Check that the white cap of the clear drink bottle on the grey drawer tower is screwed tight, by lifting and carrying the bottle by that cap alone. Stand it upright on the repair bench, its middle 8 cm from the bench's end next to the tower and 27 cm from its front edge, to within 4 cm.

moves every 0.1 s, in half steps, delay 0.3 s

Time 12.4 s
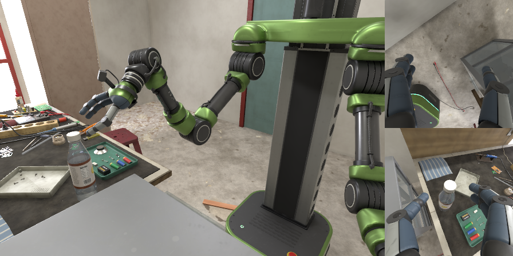C523 R430558400422557475457479588089t500447646i512550647m488555648e502594462 L583680294494599490403492478126t500575645i512426647m488426647e627616387

R532478512
Ri500501500
Rt500499500
hold
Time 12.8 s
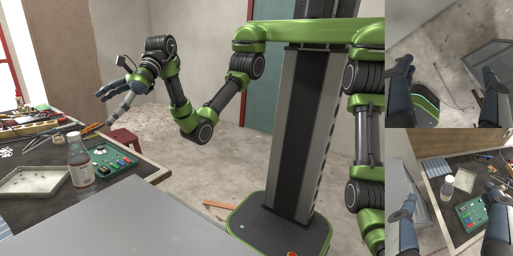C523 R441550404422557475457479588126t500427646i512573647m488573647e503592459 L583680294494599490403492478126t500575645i512426647m488426647e627616387

hold
hold
hold
hold
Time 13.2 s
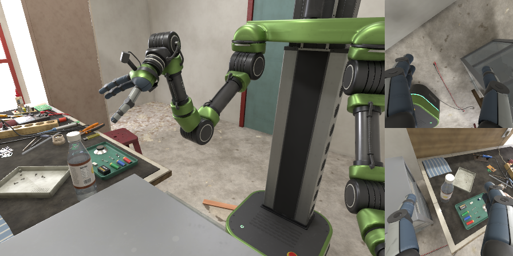C523 R443549405422557475457479588126t500425645i512574647m488574646e503592458 L583680294494599490403492478126t500575645i512426647m488426647e627616387

hold
hold
hold
hold
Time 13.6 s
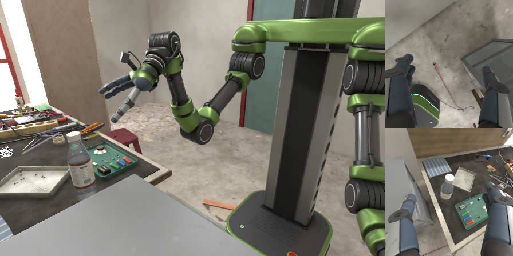C523 R443549405422557475457479588126t500425645i512574647m488574646e503592458 L583680294494599490403492478126t500575645i512426647m488426647e627616387

hold
hold
hold
hold
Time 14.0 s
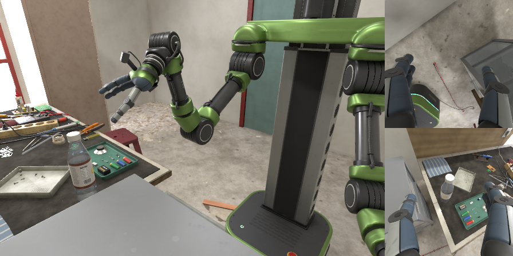C523 R443549405422557475457479588126t500425645i512574647m488574646e503592458 L583680294494599490403492478126t500575645i512426647m488426647e627616387

done
